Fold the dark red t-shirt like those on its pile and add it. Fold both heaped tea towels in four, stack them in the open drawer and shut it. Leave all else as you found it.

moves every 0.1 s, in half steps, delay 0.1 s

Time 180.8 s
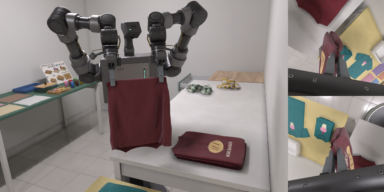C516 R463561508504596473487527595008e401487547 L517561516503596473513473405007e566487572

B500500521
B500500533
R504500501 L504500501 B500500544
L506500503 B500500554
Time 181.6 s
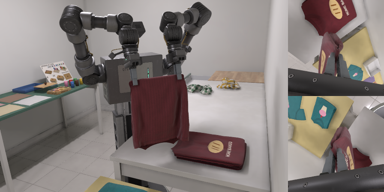C516 R494562509510596475464527589008e427487530 L545562531510596475536473411007e579487599

L501498501 B500500583
B500500583
R500498503500498500500 L500500503500498500500 B500500581
L499500501 B500500579
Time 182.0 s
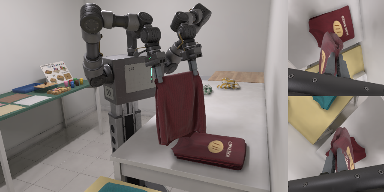C516 R522561517516596478444527578008e452487522 L566561550516596478556473422007e583487625

B500500574
B500500567
B500500559
B500500550
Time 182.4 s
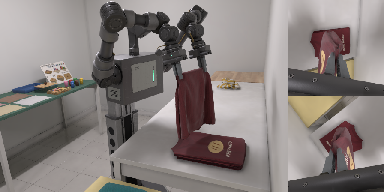C516 R544561530520596482429527565008e474487520 L581562571520596482571473435007e582487647

R497500497 B500500540
L497498497 B500500528
B500500517
R496500496 L496498496
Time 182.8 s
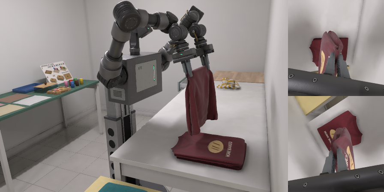C516 R555561538522596484422527557008e484487520 L587561583522596484578473443007e580487656

hold
hold
R499498501 L500500500
hold
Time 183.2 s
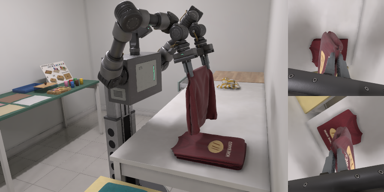C516 R555561538522596484422527556008e484488520 L586561583522596484578473443007e580487656

hold
hold
hold
hold
